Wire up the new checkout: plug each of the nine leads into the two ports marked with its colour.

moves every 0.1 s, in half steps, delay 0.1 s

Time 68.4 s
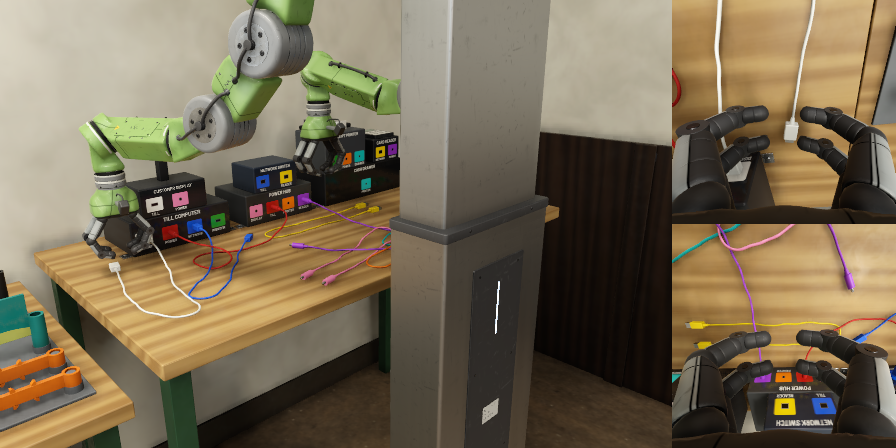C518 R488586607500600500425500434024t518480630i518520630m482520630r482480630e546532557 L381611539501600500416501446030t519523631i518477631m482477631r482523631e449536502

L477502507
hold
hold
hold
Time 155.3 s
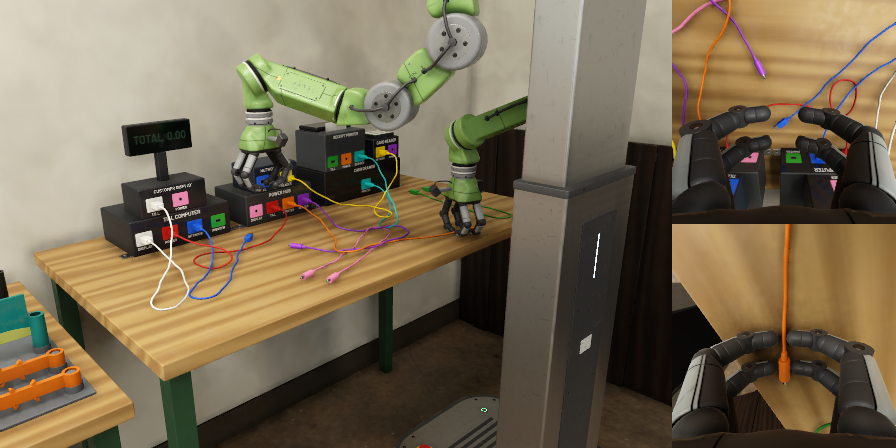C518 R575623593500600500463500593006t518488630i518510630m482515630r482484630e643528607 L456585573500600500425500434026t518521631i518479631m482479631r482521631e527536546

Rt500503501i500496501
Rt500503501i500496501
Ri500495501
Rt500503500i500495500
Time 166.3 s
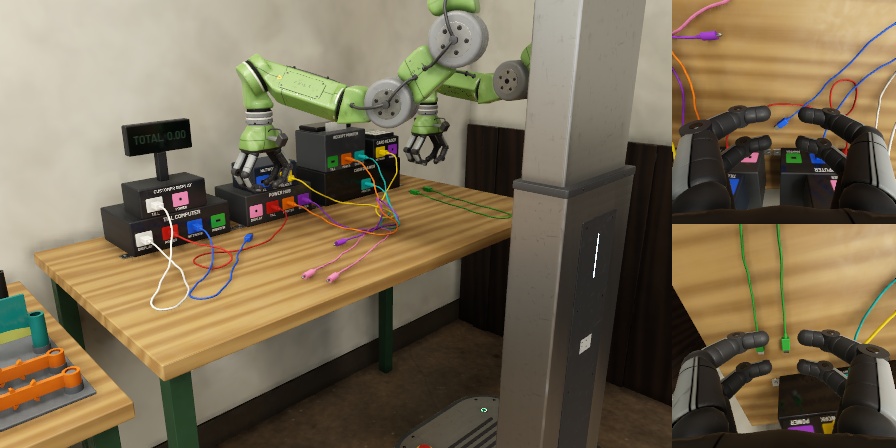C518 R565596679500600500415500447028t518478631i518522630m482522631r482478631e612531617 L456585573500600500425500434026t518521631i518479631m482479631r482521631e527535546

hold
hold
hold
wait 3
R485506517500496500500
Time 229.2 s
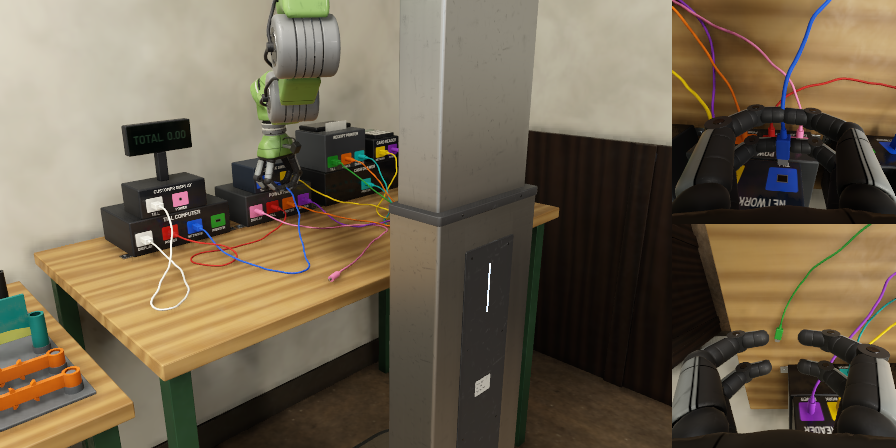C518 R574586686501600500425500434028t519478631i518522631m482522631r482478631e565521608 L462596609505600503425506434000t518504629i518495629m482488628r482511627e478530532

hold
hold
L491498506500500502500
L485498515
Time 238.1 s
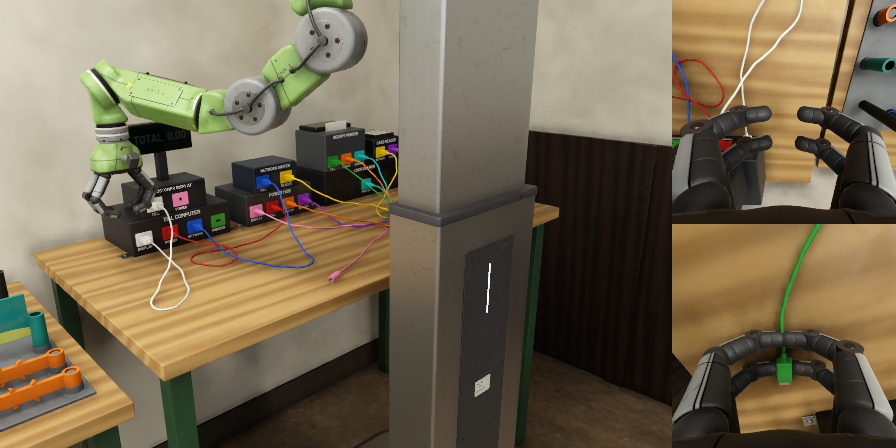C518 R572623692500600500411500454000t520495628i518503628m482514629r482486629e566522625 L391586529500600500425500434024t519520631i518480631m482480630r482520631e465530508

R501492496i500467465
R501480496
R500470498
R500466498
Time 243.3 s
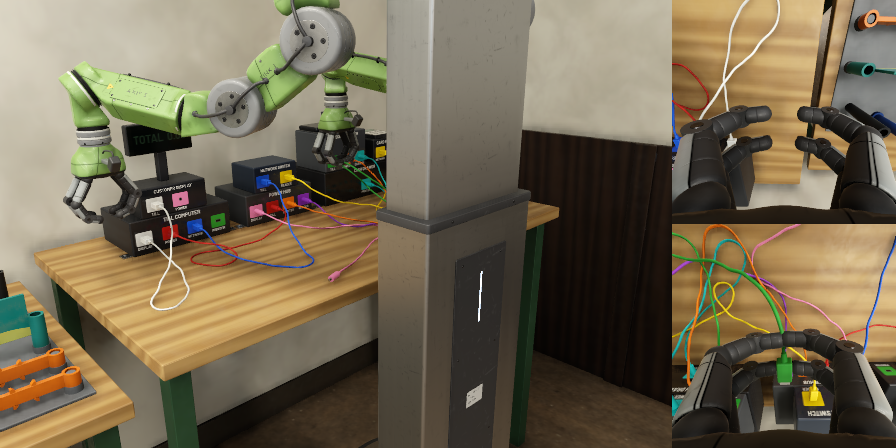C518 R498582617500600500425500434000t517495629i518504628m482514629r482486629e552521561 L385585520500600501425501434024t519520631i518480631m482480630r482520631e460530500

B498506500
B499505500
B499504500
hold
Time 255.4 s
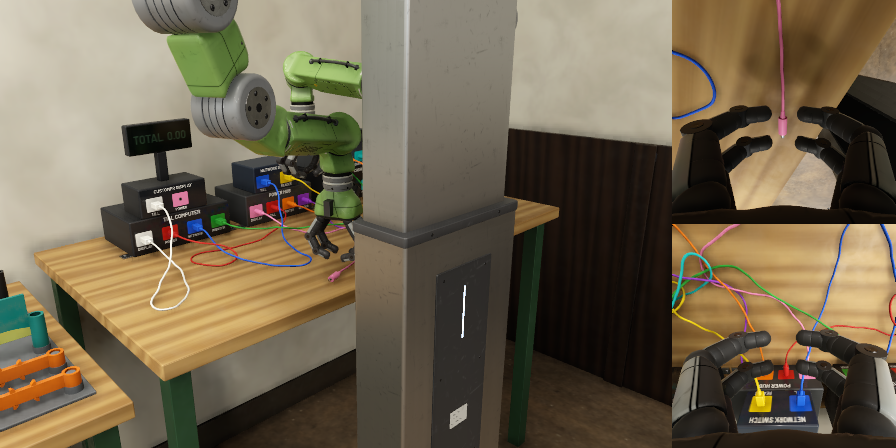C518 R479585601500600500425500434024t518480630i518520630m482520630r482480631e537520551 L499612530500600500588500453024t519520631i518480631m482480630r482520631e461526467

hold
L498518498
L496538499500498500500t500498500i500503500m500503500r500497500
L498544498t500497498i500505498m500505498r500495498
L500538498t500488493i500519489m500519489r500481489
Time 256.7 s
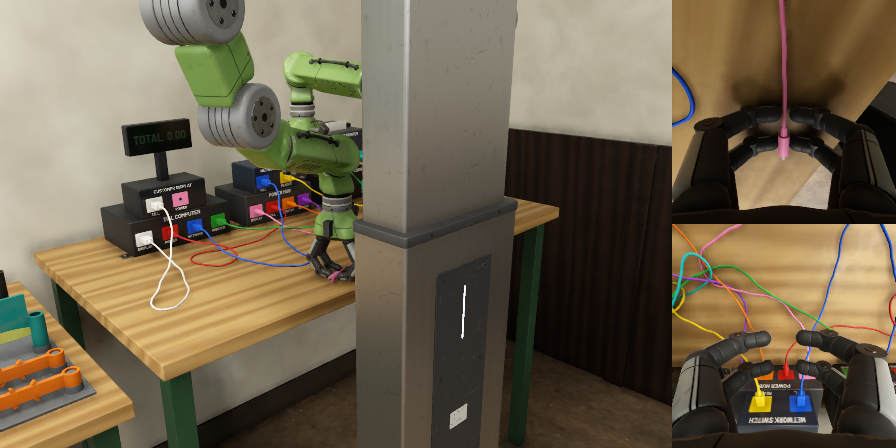C518 R479585601500600500425500434024t518480630i518520630m482520630r482480631e537520551 L498622530500600500589500454005t518511630i518490630m482487630r482514630e463530469

Li500505500
hold
Lt500496500i500505500
Lt500496497i500508495m500508497r500492496
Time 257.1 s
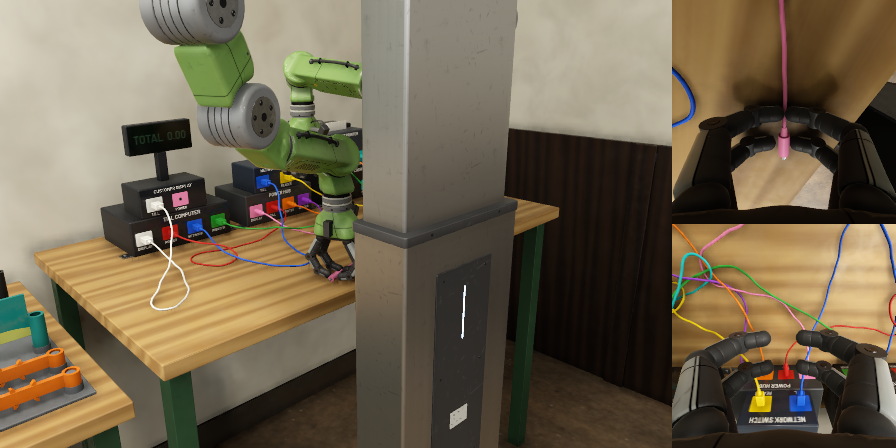C518 R479585601500600500425500434024t518480630i518520630m482520630r482480631e537520551 L498622530500600500589500454000t518508631i518492631m482483630r482515630e463530469

Lt500485488i500524481m500525484r500475483
Lt500476477i500534464m500535469r500465468
Lt500474475i500535461m500534467r500466467
Lt500476478i500533464m500534469r500466468
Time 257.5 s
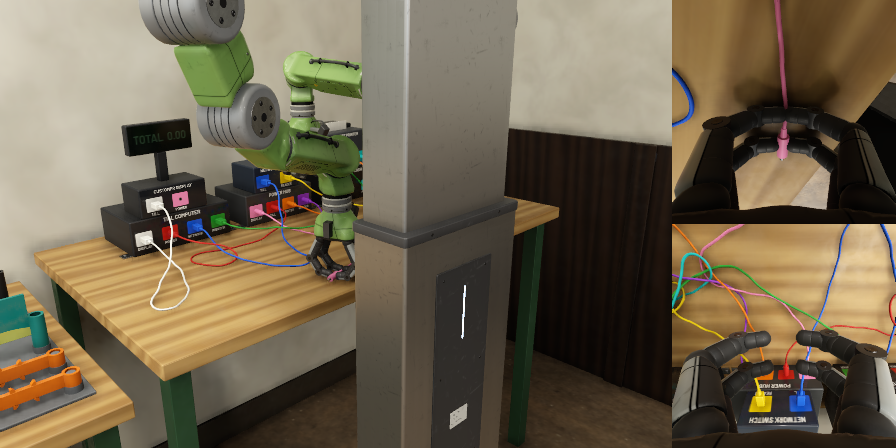C518 R479585601500600500425500434024t518480630i518520630m482520630r482480631e537520551 L498623530500600500589500454000t519505628i518496628m482489627r482510627e463530469

L502494500t500477479i500534465m500534470r500466469
L502488500
L502480498
L500474500
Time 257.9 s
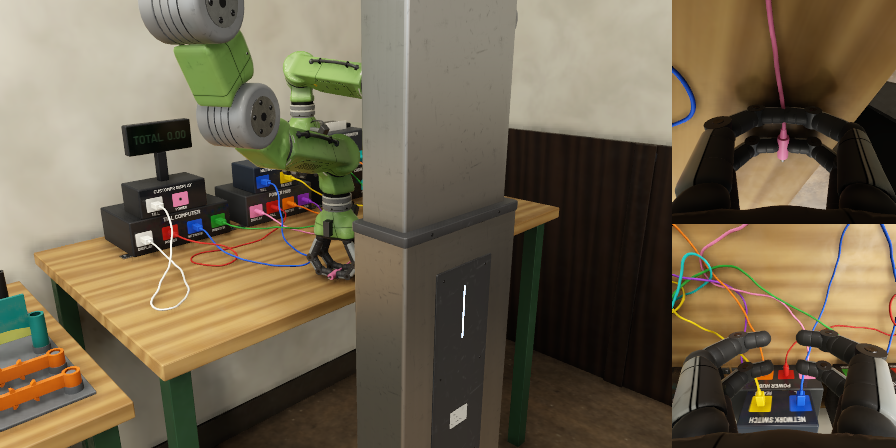C518 R479585601500600500425500434024t518480630i518520630m482520630r482480631e537520551 L498622530500600500589500454000t519504628i518496628m482489627r482510627e463530469

L500470498
L500468500
L502480500
L502494500t500476479
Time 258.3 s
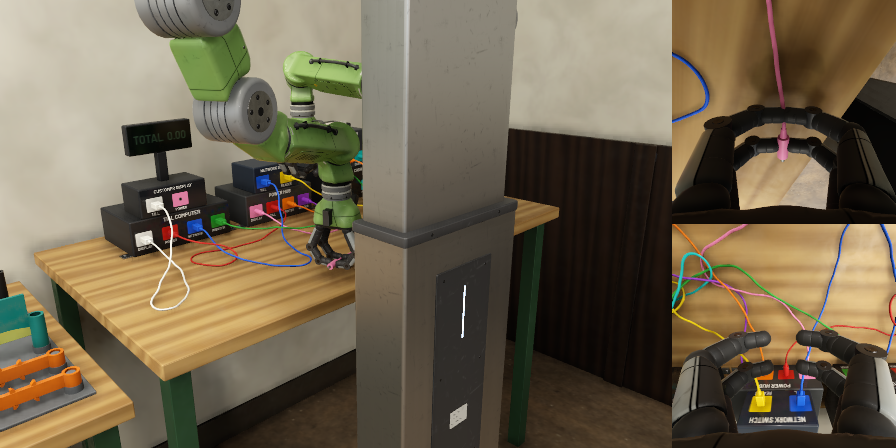C518 R479585601500600500425500434024t518480630i518520630m482520630r482480631e537520551 L498616530500600500589500454000t519504628i518496628m482489627r482510627e462528467

Li500535464
hold
hold
Lt498476478
hold
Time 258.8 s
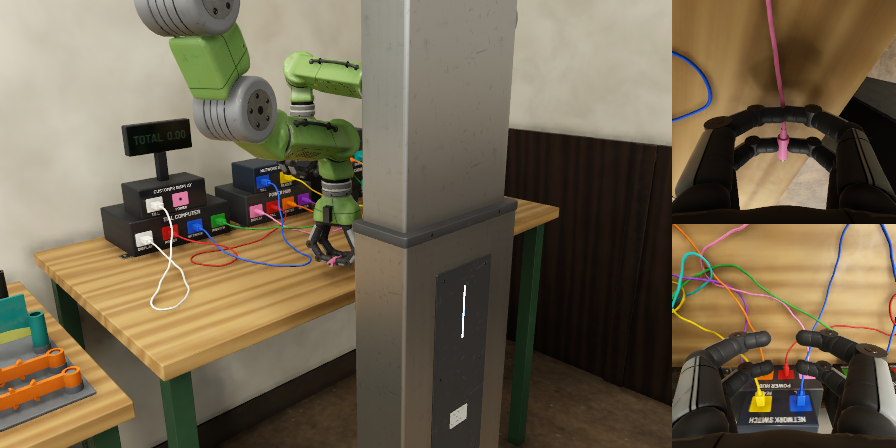C518 R479585601500600500425500434024t518480630i518520630m482520630r482480631e537520551 L498615530500600500589500454000t520504628i518495628m482489627r482510627e462527467

Li500535463
Lt501476478
hold
Lt502476477
hold
Li500535462
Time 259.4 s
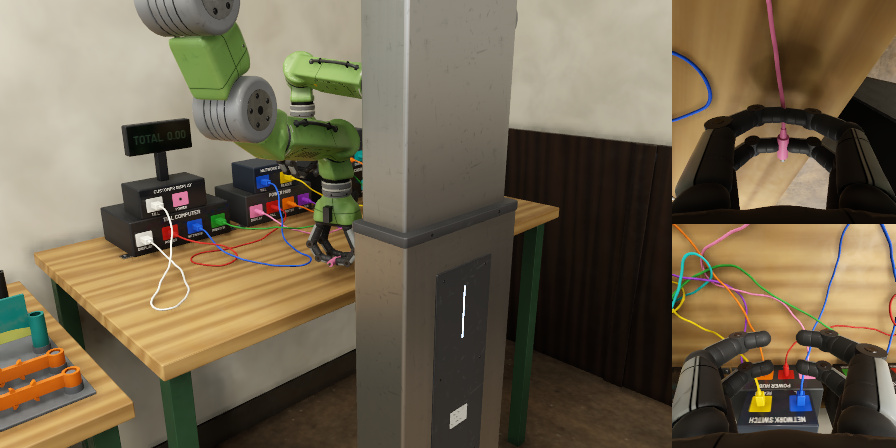C518 R479585601500600500425500434024t518480630i518520630m482520630r482480631e537520551 L498615530500600500589500454000t518504629i518495629m482489627r482510627e462527467

hold
hold
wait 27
L481484508500506500500
L459468518500514500500e506498487
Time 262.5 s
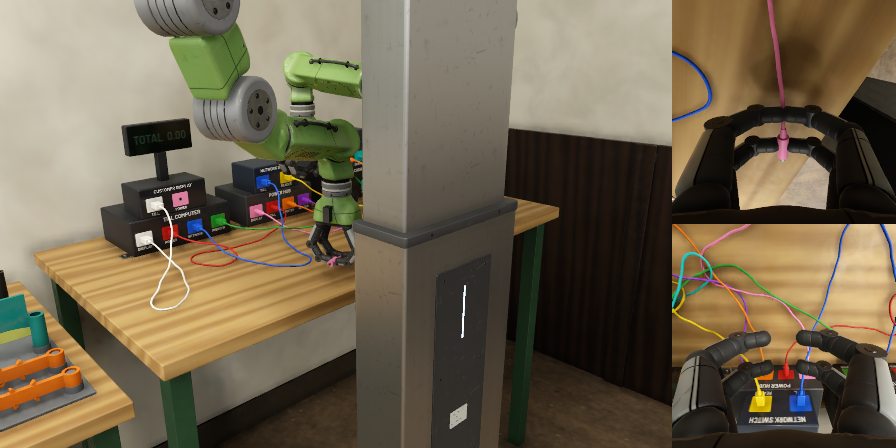C518 R479585601500600500425500434024t518480630i518520630m482520630r482480631e537520551 L498615530500600500588500453000t519504628i518495629m482489627r482510627e462527467

Re500500500 L436456529500534500500e513506481
L422450538500556500500
L409454543500570502500
L403462544500576502500
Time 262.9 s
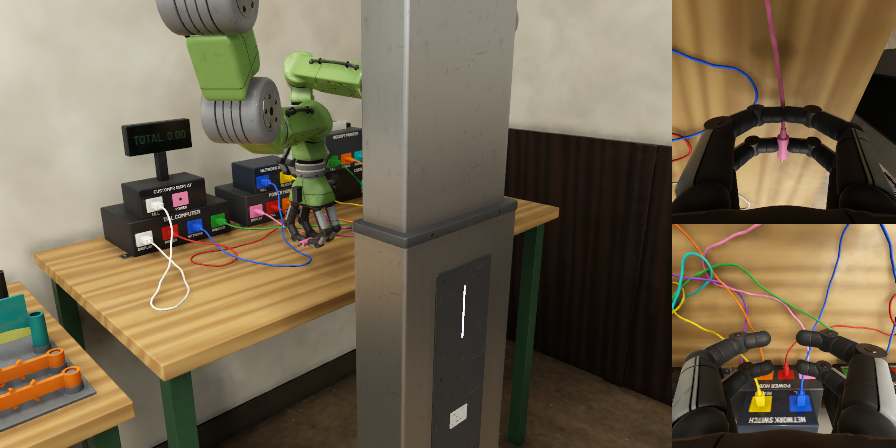C518 R479585601500600500425500434024t518480630i518520630m482520630r482480631e537520551 L483605537501600500570499429000t519504628i518495629m482489627r482510627e465528464

L401470546500578502500
L402474548500580502500
L400476549500580502500
L397478547500578502500
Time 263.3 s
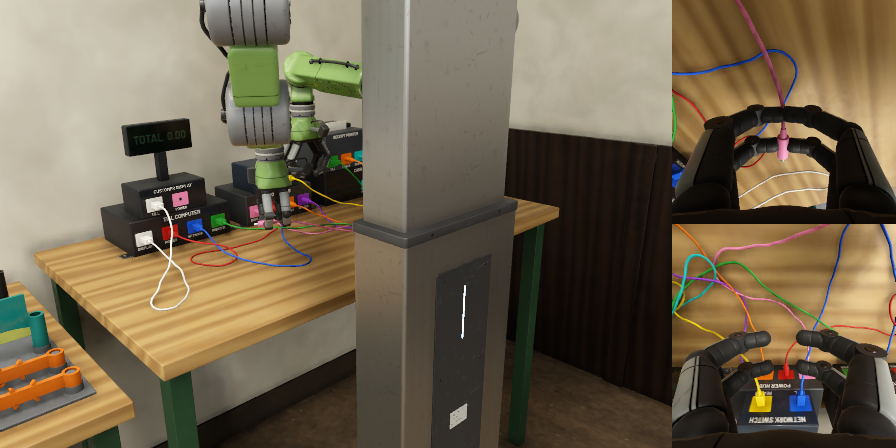C518 R479585601500600500425500434024t518480630i518520630m482520630r482480631e537520551 L462599547501600500520500402000t519504628i518495629m482489627r482510627e470529470

L397478547500578502500
L400478549500580502500
L400484551500580502500
L400490552500576502500
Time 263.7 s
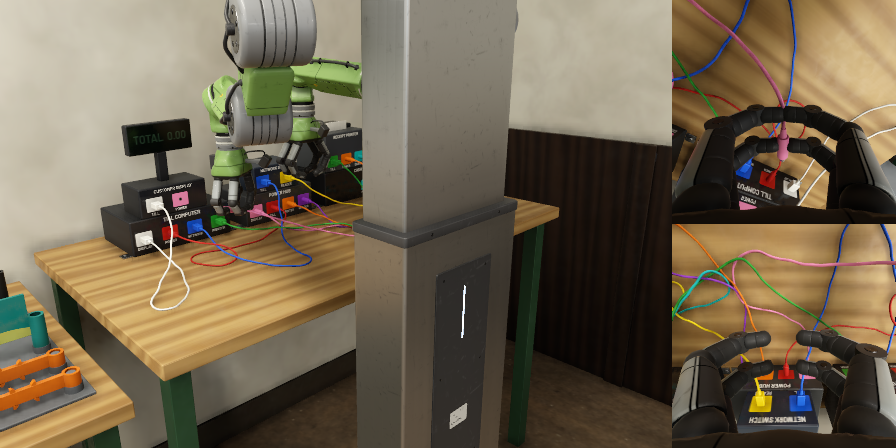C518 R479585601500600500425500434024t518480630i518520630m482520630r482480631e537520551 L440595557501600500464500407000t520504628i518495629m482489627r482510627e468532484

L409496553500566500500
L420502549500552500500
L438506537500532502500
L458508527503514504500
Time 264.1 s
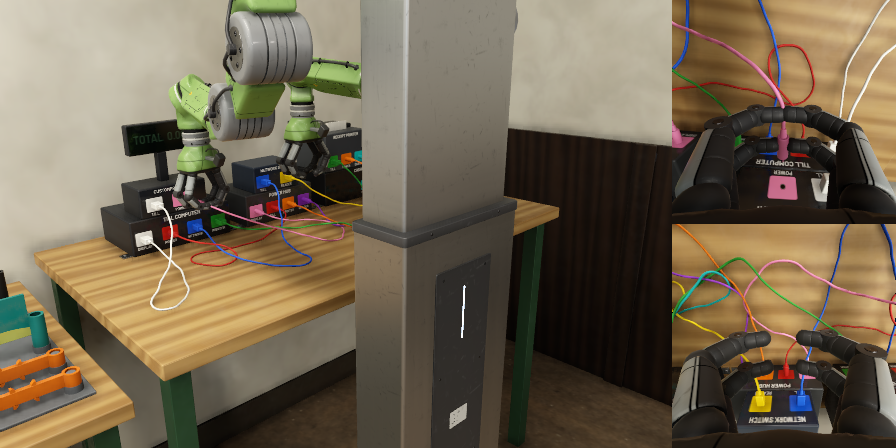C518 R479585601500600500425500434024t518480630i518520630m482520630r482480631e537520551 L421595568502600499428501431000t520504628i518495629m482489627r482510627e459532500

L480504514502504502500
hold
hold
hold
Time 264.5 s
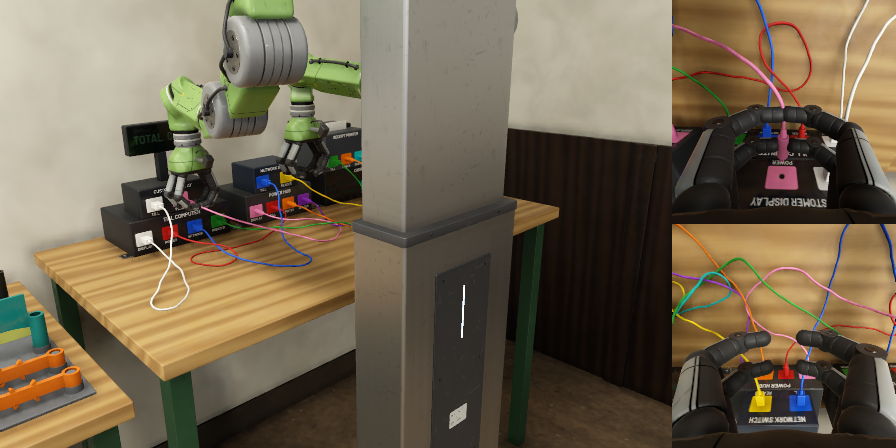C518 R479585601500600500425500434024t518480630i518520630m482520630r482480631e537520550 L417596570502600499425501434000t520504628i518495629m482489627r482510627e455532504

hold
hold
hold
hold
hold
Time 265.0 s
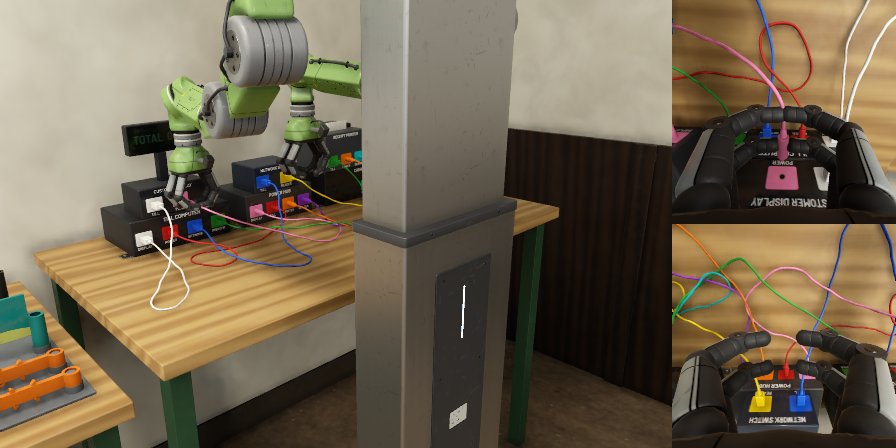C518 R479585601500600500425500434024t518480630i518520630m482520630r482480631e537520551 L417596570501600499425501434000t520504628i518495629m482489627r482510627e455532504

hold
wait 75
Re498488500 L493498507500500502500e494484509
L485498515e489482518
L483498518e486488521
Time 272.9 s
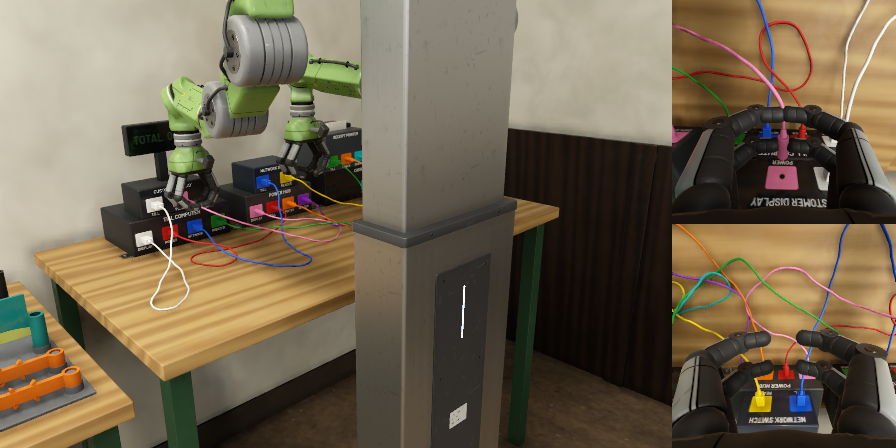C518 R479585601500600500425500434024t518480630i518520630m482520630r482480631e537519551 L416596571501600499425500433000t520504628i518495629m482489627r482510627e455531505

R502500498500502500500 L486500513e489498516
L490496510
L493498507
L495498505
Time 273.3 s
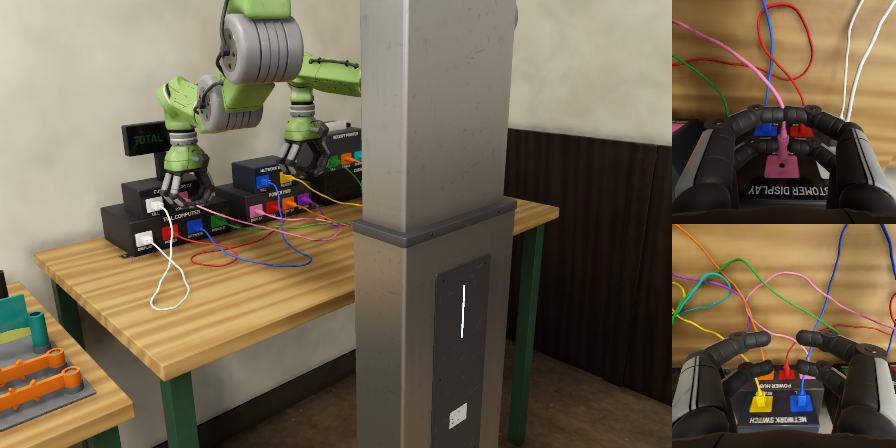C518 R479585601500600500425500434024t518480630i518520630m482520630r482480631e537519550 L413596574501600499425500434000t520504628i518495629m482489627r482510627e453529508

L496498503
L497496505
L495496507
L493496507
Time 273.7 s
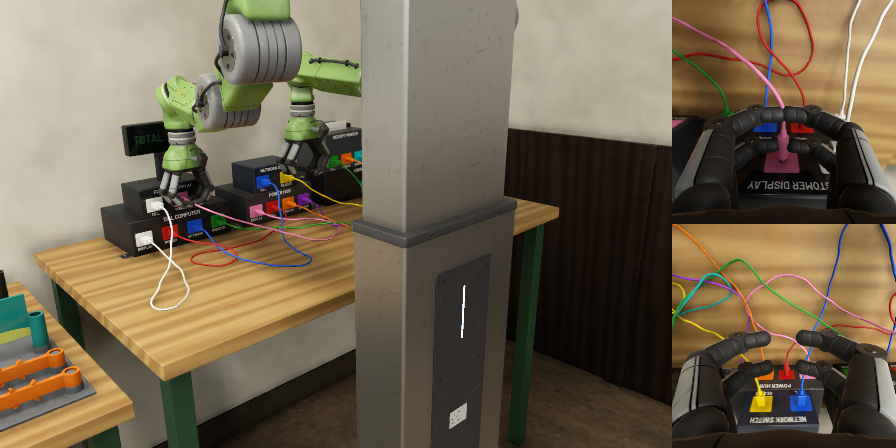C518 R479585601500600500425500434024t518480630i518520630m482520630r482480631e537519550 L412596576501600499425500434000t520504628i518495629m482489627r482510627e452528510

L491494508
R500500500 L493494507
hold
Lm500534469r500466468
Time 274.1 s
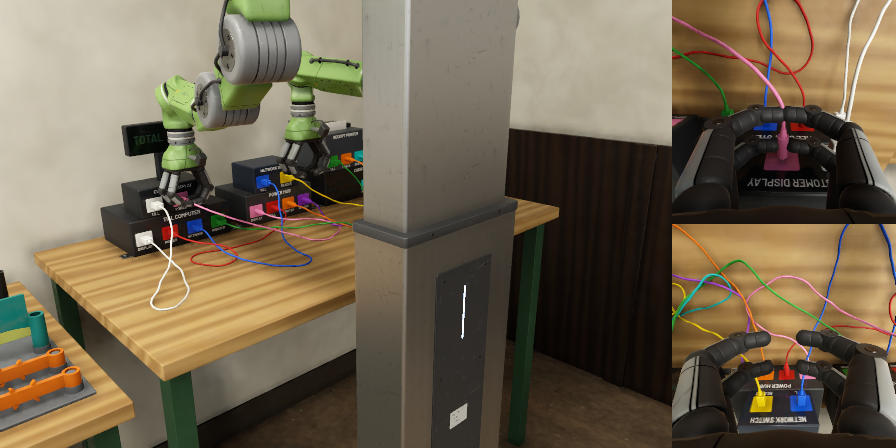C518 R479585600500600500425500434024t518480630i518520630m482520630r482480631e537519551 L412596576501600499425500434000t520504628i518495629m482489628r482510628e451528511

hold
hold
L492494510
L488494513
L487492515
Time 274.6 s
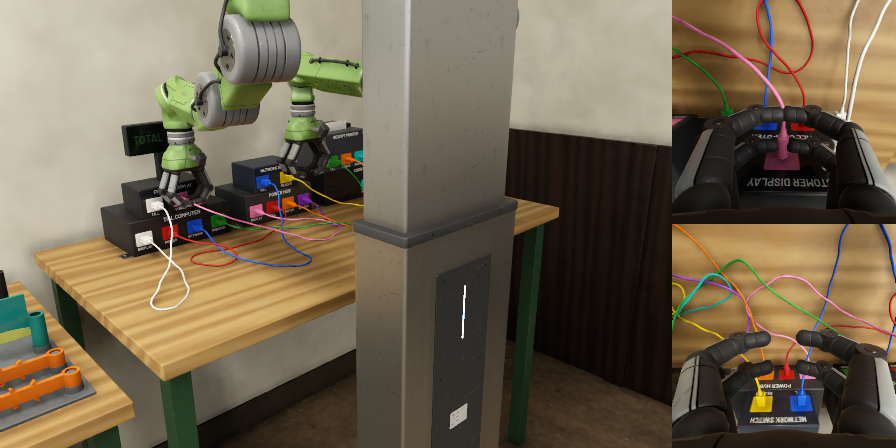C518 R479585601500600500425500434024t518480630i518520630m482520630r482480631e537519551 L411596576501600499425500434000t520504628i518495629m482488628r482510628e451528511

L485490517
L484490520
L482490522
hold
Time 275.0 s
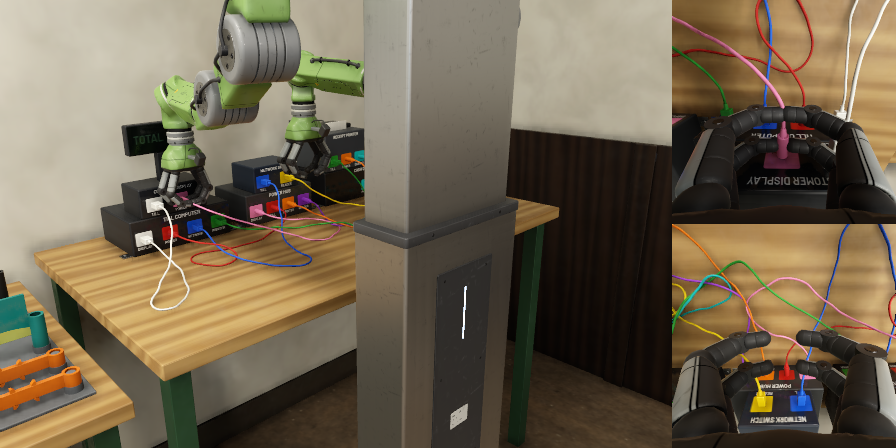C518 R479585600500600500425500434024t518480630i518520630m482520630r482480631e537519551 L411596577501600499425500434000t520504628i518495629m482488628r482510628e450528513

hold
L493494507m500535468
L500496500
L500496500
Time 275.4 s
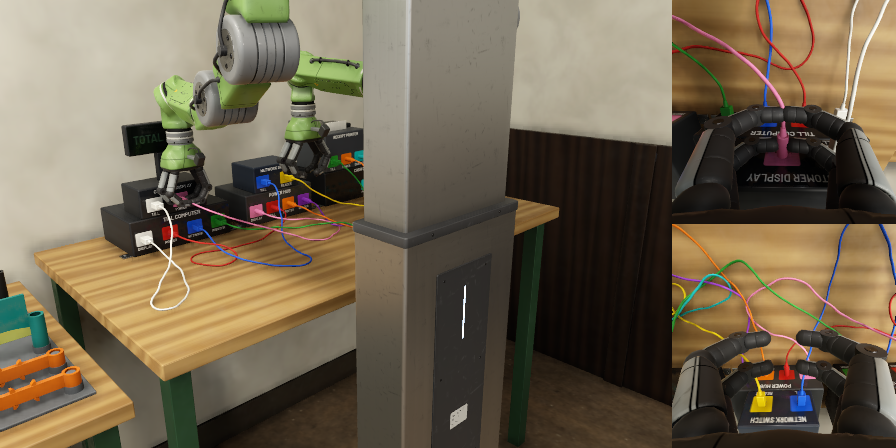C518 R479585600500600500425500434024t518480630i518520630m482520630r482480631e537519551 L410596577500600499425500434000t520504628i518495629m482488628r482510628e450528513

L500496500
hold
hold
Lt499479481i500532467m500532472r500468472
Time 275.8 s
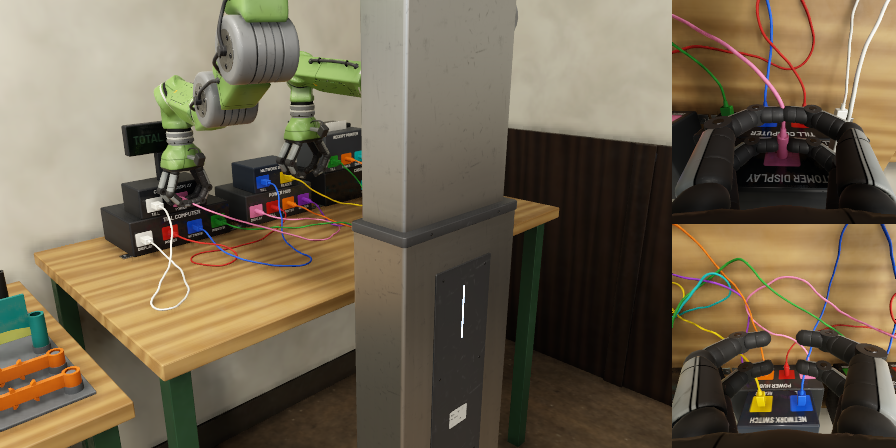C518 R479585601500600500425500434024t518480630i518520630m482520630r482480631e537519551 L410596577500600499425500434000t520504628i518495629m482488628r482510628e450528512

Lt499492492i500517485m500519487r500482487
Lt499509501i500494499m500499500r500502500
Lt500516503i500485502m500492503r500510503
Lt500517504i500482502m500490503r500511503
Lt500512501i500485501m500491502r500511502
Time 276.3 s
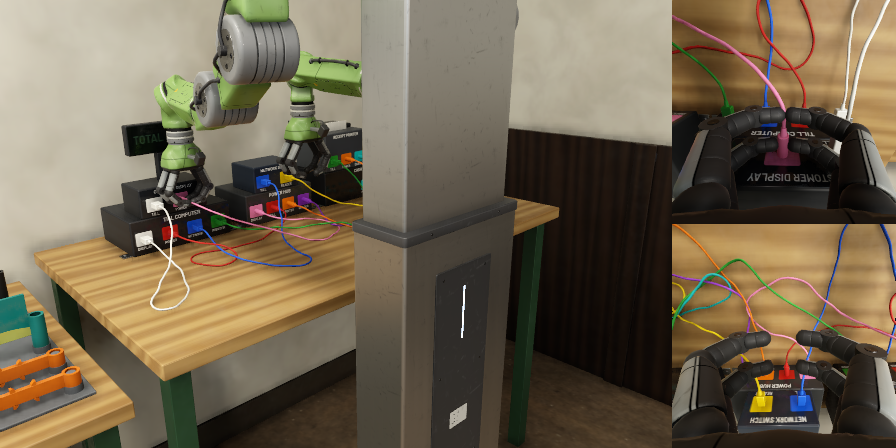C518 R479585601500600500425500434024t518480630i518520630m482520630r482480631e537519551 L411595577500600500425500434005t519511629i518490629m482486629r482513629e450528512

Lt499503500i500495501m500496501r500504501
Lt500499499i500501500m500500499
Lt500498500i500502500m500501500r500498500
hold
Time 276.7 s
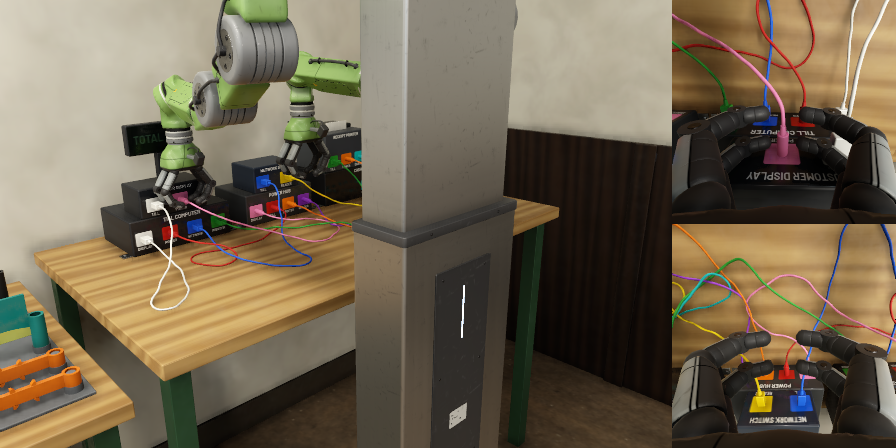C518 R479585601500600500425500434024t518480630i518520630m482520630r482480631e537519551 L410595578501600499425500434027t518521631i518478631m482479631r482521631e450528512

Lt500499500i500501500m500501500
hold
L502488498
L505464493
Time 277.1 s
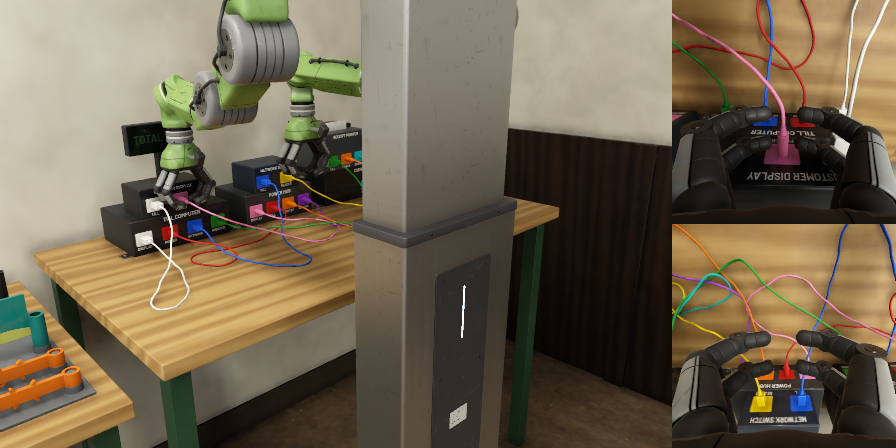C518 R479585601500600500425500434024t518480630i518520630m482520630r482480631e537519551 L410595577501600499425500434024t519520631i518480631m482480631r482520631e450528512

L520452478
L543456451
L561468429t500506500i500494500m500494500r500506500
L570482419t500508500i500492500m500492500r500508500
